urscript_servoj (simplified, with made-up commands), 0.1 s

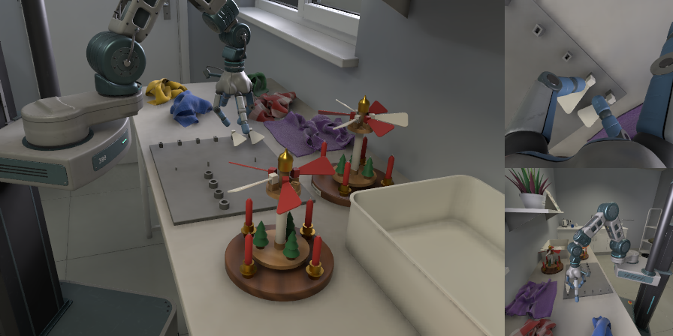R joints -53 5 25 116 0 39 19, 392 397 75, 0 0 -100, 87 49 0, 21, tips 0 -20 158, 124 0 138, 0 20 157, -125 0 138. Torso joints 581. Base. Camera 683 -854 563, -16 88 -45, 98 19 3
servoj([-0.9259, 0.0794, 0.4318, 2.0230, -0.0027, 0.6876, 0.3356])
rq_move(221)
set_thumb([0.000, -0.020, 0.158])
set_index([0.124, 0.000, 0.138])
set_middle([0.000, 0.020, 0.157])
set_ring([-0.125, 0.000, 0.138])
set_torso([0.581])
set_base([0.000, 0.000, 0.0000])

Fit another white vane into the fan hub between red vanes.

servoj([-0.9230, 0.0768, 0.4536, 2.0263, -0.0026, 0.6632, 0.3265])
set_index([0.123, 0.000, 0.138])
set_base([0.000, 0.000, -0.0003])
